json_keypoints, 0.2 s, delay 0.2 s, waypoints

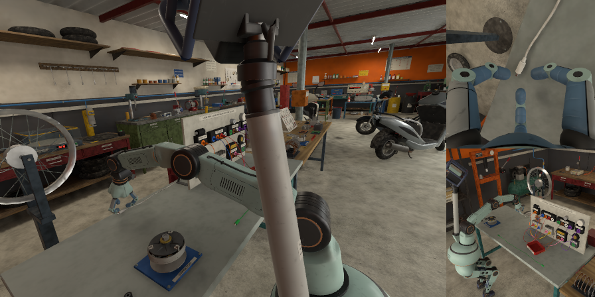R 720 183 836, 32 1 -95, -95 -2 -32, 36, tips 0 -26 133, 23 13 133, -23 13 132. Base. Camera -187 489 1333, 63 -72 -28, -76 -65 -5
{"arm": {"points": [682.1, 181.1, 949.8, 746.8, 183.4, 844.9, 693.5, 182.1, 827.0], "thumb": [0.0, -26.0, 132.9], "index": [22.7, 12.9, 132.9], "middle": [-22.8, 13.3, 132.4]}, "base": [0.0, 0.0, 0.000]}

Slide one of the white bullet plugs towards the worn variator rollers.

{"arm": {"points": [690.3, 178.9, 921.9, 755.6, 181.3, 817.3, 701.5, 180.0, 799.0], "thumb": [0.0, -25.9, 132.9], "index": [23.4, 13.2, 132.4], "middle": [-22.9, 13.5, 132.4]}, "base": [-0.6, -0.3, -0.001]}
